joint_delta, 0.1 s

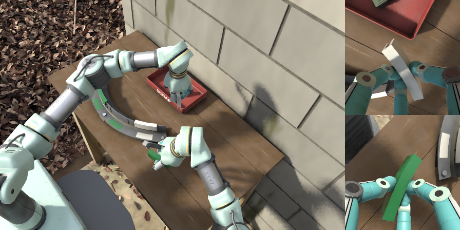R joints 80 21 -58 108 -120 118 -149, 419 7 121, -13 41 -90, 96 27 -1, 5, tips 0 -17 145, 4 6 145, -4 6 145. L joints 101 20 -82 64 -138 131 -36, 619 160 142, 6 5 -100, 85 -52 2, 4, tips 0 18 145, 4 -5 144, -3 -5 146. Torso joints 266. Base. Camera 143 -353 1037, 38 42 -82, 77 -64 2

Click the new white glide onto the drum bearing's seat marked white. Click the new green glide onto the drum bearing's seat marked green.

R509409477442469469552552t500541466i459473438m541473438 L502524499495484519577556t500457465i460526439m543528433 B500500500
